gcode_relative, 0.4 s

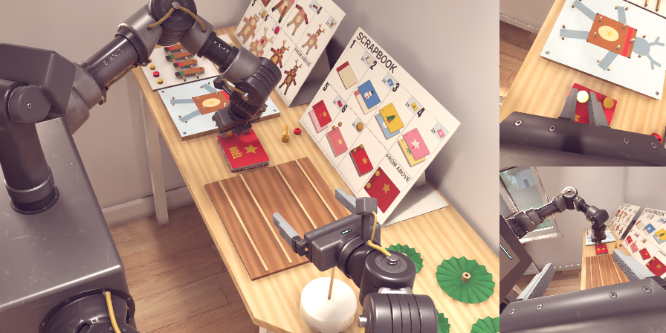R 461 -103 320, -3 98 -19, 100 4 3, 110. L 546 449 46, -5 51 -86, 100 9 0, 20. Camera 60 -712 1078, 31 66 -68, 91 -42 1

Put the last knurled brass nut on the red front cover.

T2 G91 G1 X-1.2 Y8.5 Z-6.3 A0.0 B0.0 C0.0 S17.2
